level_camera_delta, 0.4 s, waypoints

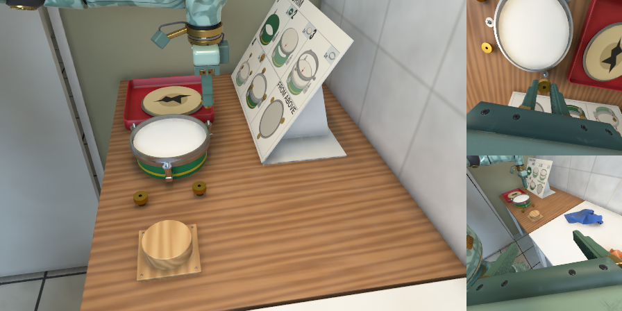R -210 228 -40, 36 47 81, 93 -11 -35, 110. L -53 380 686, 0 100 1, -11 -1 99, 24. Base. Camera 504, 0 62 79, 100 0 0

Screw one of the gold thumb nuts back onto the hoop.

R500500500 L499500503500495500490 B500500500
